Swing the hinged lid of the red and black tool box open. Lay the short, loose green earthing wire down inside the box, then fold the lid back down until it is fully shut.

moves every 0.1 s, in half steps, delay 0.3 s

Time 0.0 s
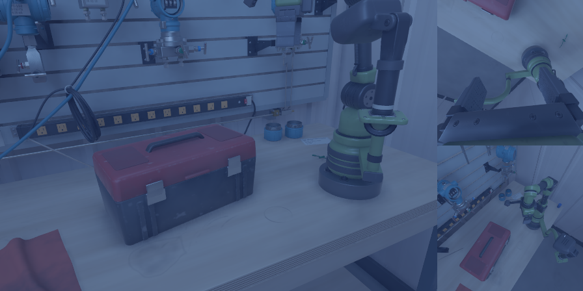C521 R541509430500600500536500593094

hold
R486506501500494500500
R465516500498486502500
R435534502497472507500
R405550503496462509500
R385562503494454513500
R376570503493450516486
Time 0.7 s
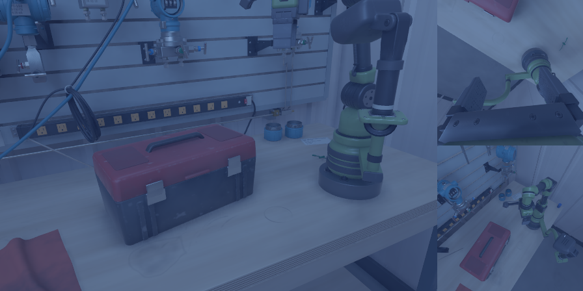C521 R539510430500600500533500594094

R376574503491450520500
R378576502490452524482
R379580504491452526500
R380582502491454528489
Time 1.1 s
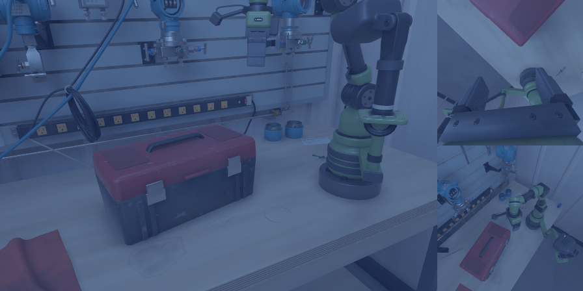C521 R519521430493600495505505600080

R382586501491454530500
R384588501492456534500
R386590501492458536500
R390592500495460540500
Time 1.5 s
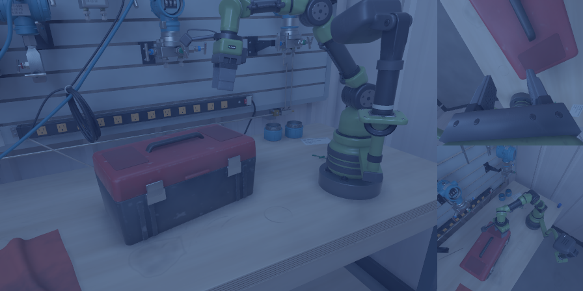C521 R498535430482597486476510596055

R404584499497466537500
R425568500498474531500
R451544501500484520500
R474522501500492512500
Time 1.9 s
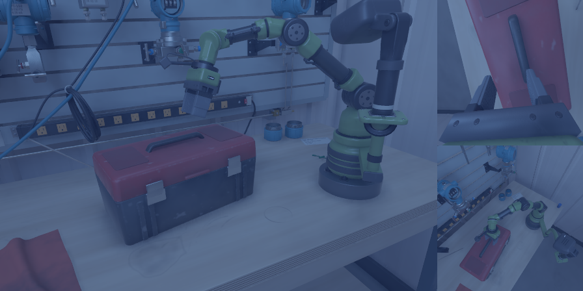C521 R479551430467591475451506587055

hold
R496502501
hold
hold
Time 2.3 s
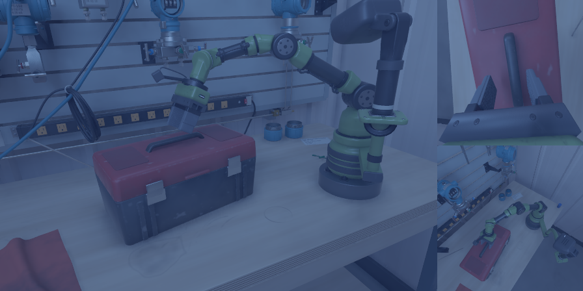C521 R471558430460587471442500582055

R489520496500502500500
R480536493
R476544492
R479536496500500500460
R487522496500500500460
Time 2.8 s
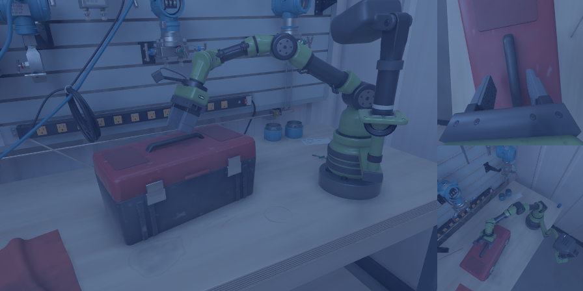C521 R471558430459587471442500582055

R494510499500500500460
R498504498500500500467
R498502500
hold
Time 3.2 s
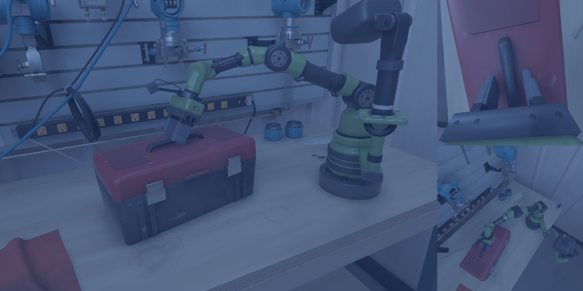C521 R467565429459587472443500582032

R500502500500500500500
R505502495500506500500
R512502490500514500500
R521502482500522500500
R528502476500528500500
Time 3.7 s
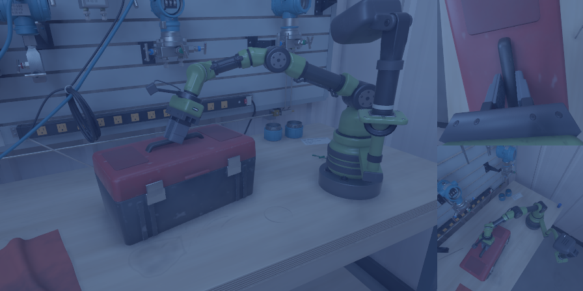C521 R467565429459587472443500582022

R532500474498534500500
R532500474498536498500
R532500476498538498500
R532500476500536500500
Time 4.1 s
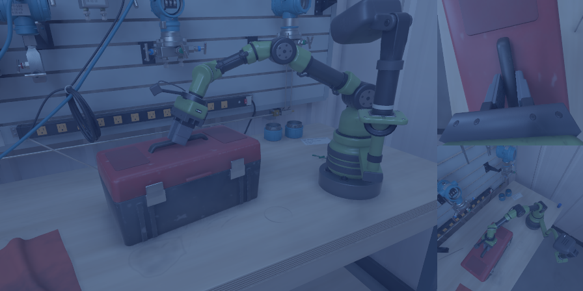C521 R470566427456587477452499588022

R532500476500536500500
R531500478500536500500
R527500481498532498500
R521500484498528498500
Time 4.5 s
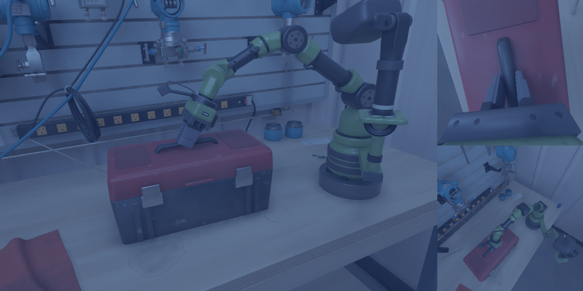C521 R476566422452586485470499595022

R514500489
hold
hold
hold
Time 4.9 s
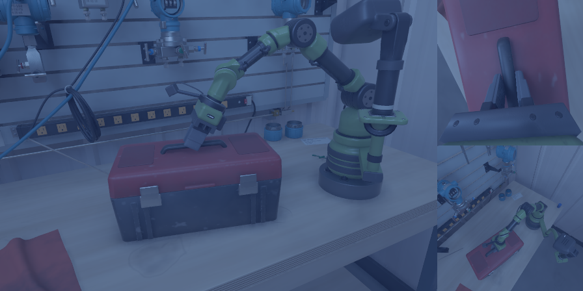C521 R480566419450586493485500599022

R500498502500506500500
hold
hold
hold
R500492500494502499500
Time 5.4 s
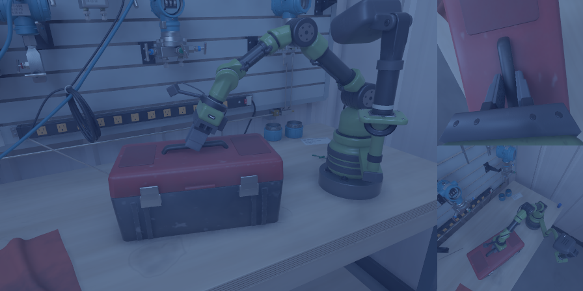C521 R480566418450587493487500599022

R500486502486498499500
R499476506475498496500
R497466515467498496500
R495456525458500495500
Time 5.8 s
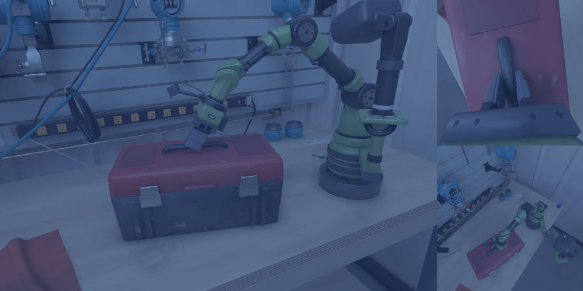C521 R481566418451587493487500599022

R494458536452500495500
R494458544448500493500
R493460548444502494500
R493466552444502494500
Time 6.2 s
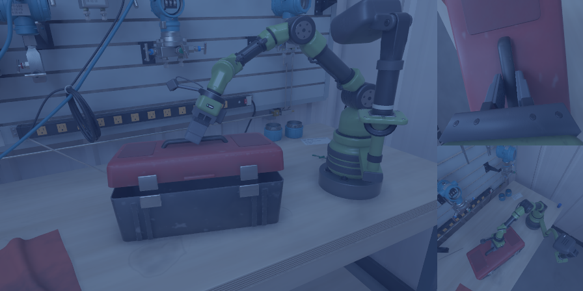C521 R480562421453586477487519597022

R492470556444502496500
R491476559444504496500
R491480561444504496500
R491488563444506496500
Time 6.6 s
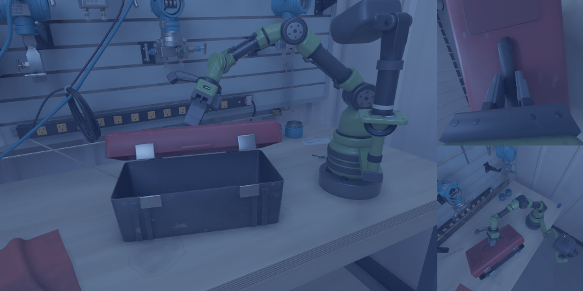C521 R479555428457575450488550586022

R491492563444506496500
R491500563444506496500
R491506563444506496500
R491512561446506494500
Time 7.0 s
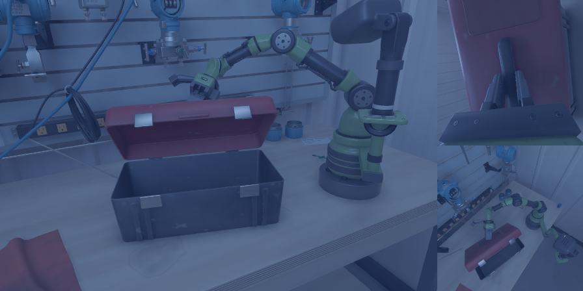C521 R478551439458555428491576564022

R489516561446506494500
R490522557446504494500
R494526554448506493522
R517530550450506493500
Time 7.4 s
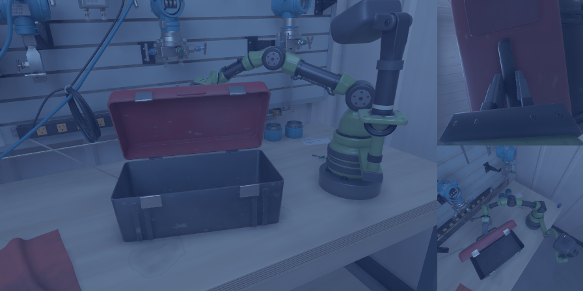C521 R476551449457530414495594535022

R544530549454504494500
R559530546458504494500
R561528542462502495500
R551526531468500494500
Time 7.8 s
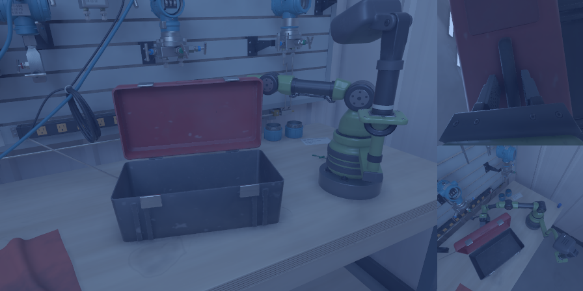C521 R476555459456503410499600504044

R539522523475500496500
R523514512483498497500
hold
hold
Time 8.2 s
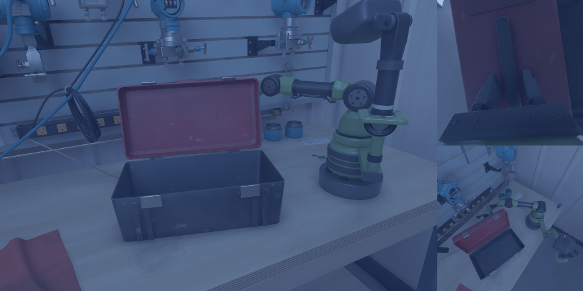C521 R486560467454483413502598480044

R502502500500500500500
hold
hold
hold
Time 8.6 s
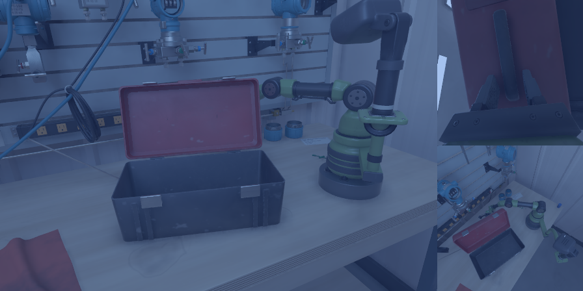C521 R488561469454477414504596473044

R512508520502500498500
R530518539504498491500
R556540561512494475500
R582558568519492460500
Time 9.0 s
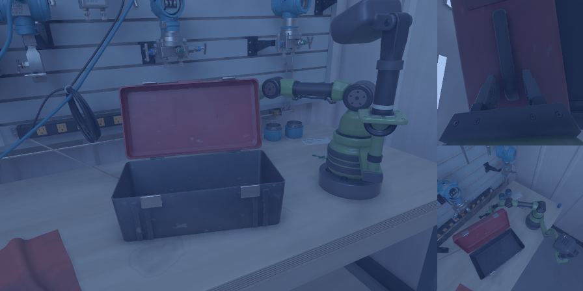C521 R489562469454477414504596473044

R603572564525488447500
R618576554527486438500
R628574543529484436500
R635570538529482436503
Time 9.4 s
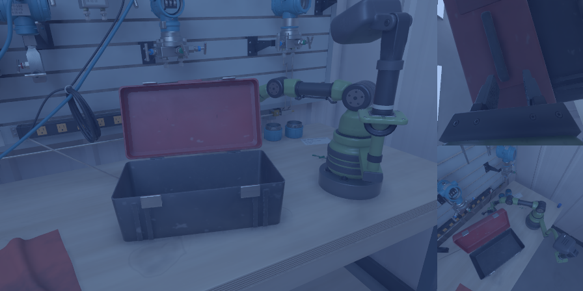C521 R497567477454488412516596478044

R640566533529482438500
R644562530527482438500
R646558530526482440500
R648554530526480442503
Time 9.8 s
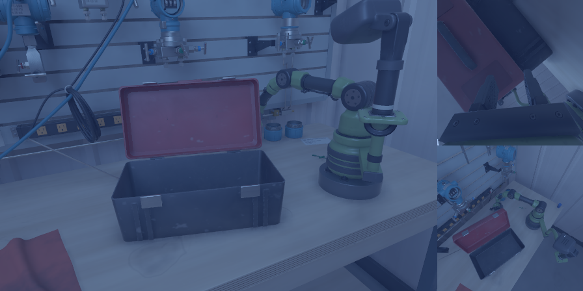C521 R521581487464522409555584499047

R649550527526480444500
R651546527524480445500
R651542527525480447500
R653538527525480447500
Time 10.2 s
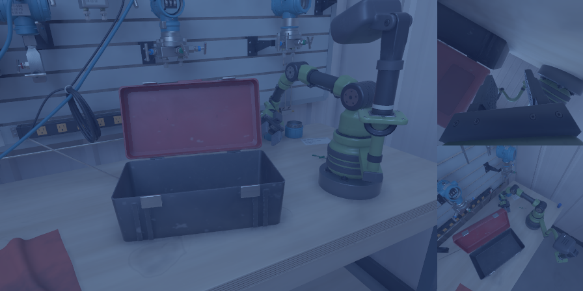C521 R545591492485545412579559517050

R653530527525478449500
R651522525525480449500
R626514523521482458500
R597506519517486468500
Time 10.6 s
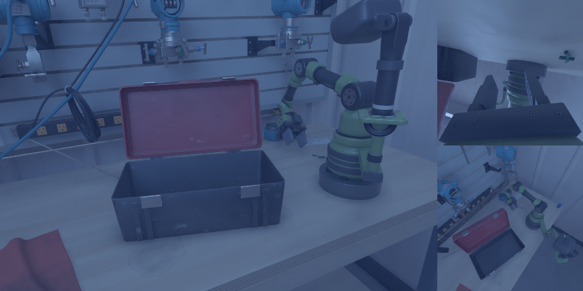C521 R568598496507556418590533530050

R557502512511490482500
hold
hold
hold
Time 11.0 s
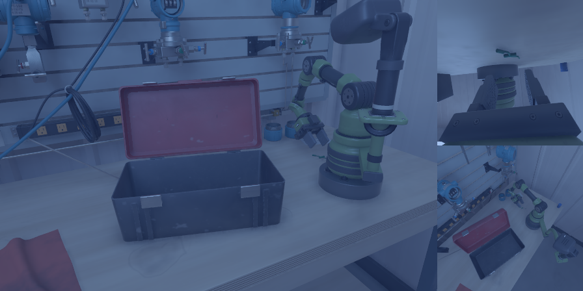C521 R591601500530561427591505542050

hold
R498506488
R496512476
R497522472
R500532478
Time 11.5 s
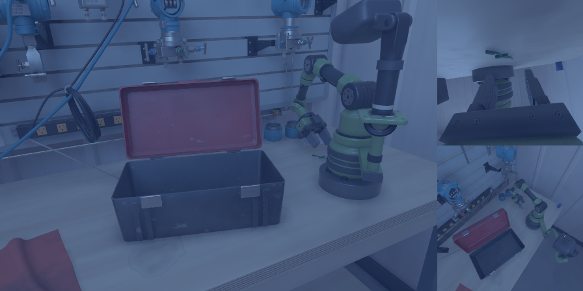C521 R594601501534562429590500544050

R503538481500502500500
R503538485
R502528489
R501518496500500500460
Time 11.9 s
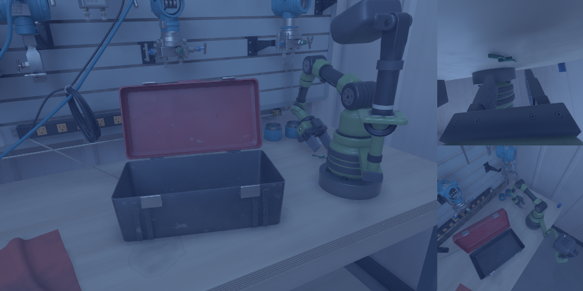C521 R594604497534562429590500544050

R500508498500500500460
R500502500500500500460
R500500500500500500472
R500498500
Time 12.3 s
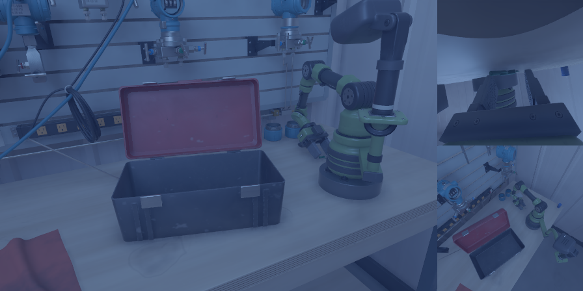C521 R594609495534562429590500543050

R498486502
R497472507
R496456511
R494450513
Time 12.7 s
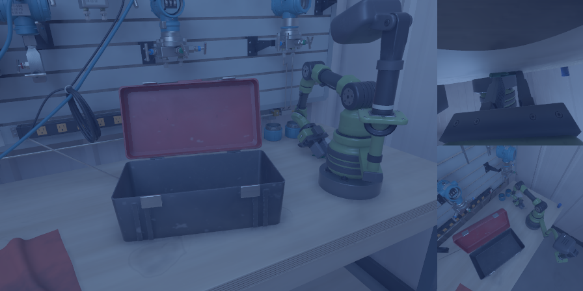C521 R594610495534562429590500543023

R496462509
R497480505
hold
hold
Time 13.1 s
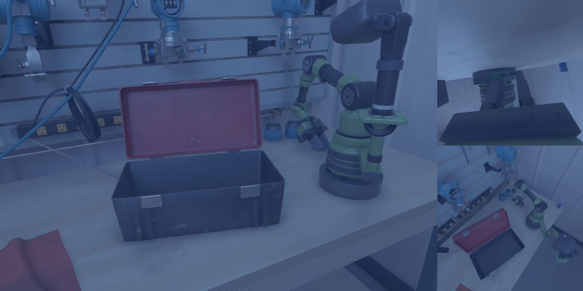C521 R593602497534562429590500543023

hold
R509496482497506505500
R516490465494512511500
R522478441493518520500
R519464425496518523500
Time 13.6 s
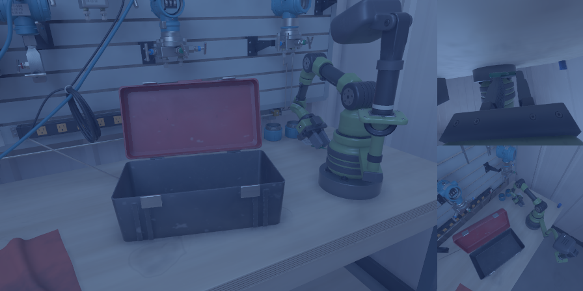C521 R593601497534562429590500543023

R504448424504510524500
R487436429512502518500
R467428445517490513500
R451426454520482509500
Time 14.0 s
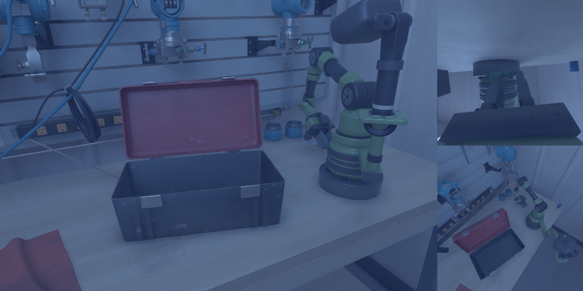C521 R596598489522562425593510535023

R436426463519476505500
R424428465520472500500
R417428460520468500500
R412426451521468502500
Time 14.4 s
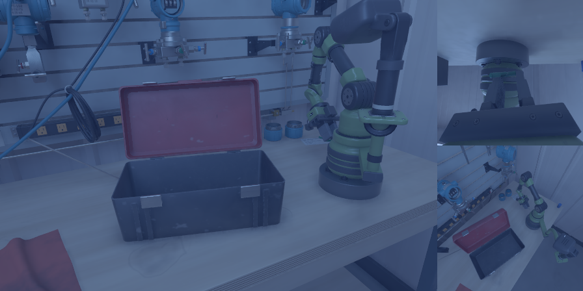C521 R592586478518570431591515540023

R411426435521468506500
R412428423520468509500
R418432409518470511500
R425438402514470512500
